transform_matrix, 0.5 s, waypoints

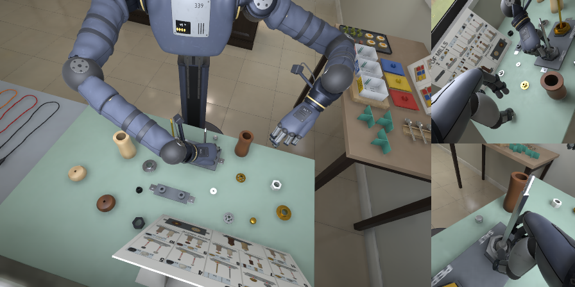R 437 63 35, -41 -5 -91, -12 99 0, 12, tips 17 28 106, 18 64 108, 6 45 66, -10 42 58, -21 41 53. L 472 298 193, 0 0 -100, -64 77 0, 27, tips 15 -26 124, 24 -68 125, 6 -68 125, -10 -41 66, -21 -39 59. Base. Camera 847 41 711, -55 8 -83, 1 100 9
right matrix: -0.904 -0.117 -0.412 0.437 -0.105 0.993 -0.051 0.063 0.415 -0.002 -0.910 0.035; gripper: 0.012; thumb: 0.017 0.028 0.106; index: 0.018 0.064 0.108; middle: 0.006 0.045 0.066; ring: -0.010 0.042 0.058; little: -0.021 0.041 0.053
left matrix: -0.769 -0.639 -0.003 0.472 -0.639 0.769 -0.002 0.298 0.004 0.000 -1.000 0.193; gripper: 0.027; thumb: 0.015 -0.026 0.124; index: 0.024 -0.068 0.125; middle: 0.006 -0.068 0.125; ring: -0.010 -0.041 0.066; little: -0.021 -0.039 0.059
base: 0.000 0.000 0.000

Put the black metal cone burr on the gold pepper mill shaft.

right matrix: -0.902 -0.126 -0.412 0.441 -0.113 0.992 -0.054 0.064 0.416 -0.002 -0.910 0.043; gripper: 0.021; thumb: 0.016 0.021 0.107; index: 0.017 0.072 0.108; middle: 0.006 0.044 0.074; ring: -0.010 0.041 0.064; little: -0.021 0.041 0.057
left matrix: -0.769 -0.639 -0.003 0.472 -0.639 0.769 -0.002 0.297 0.004 0.000 -1.000 0.193; thumb: 0.016 -0.026 0.124; ring: -0.010 -0.040 0.065
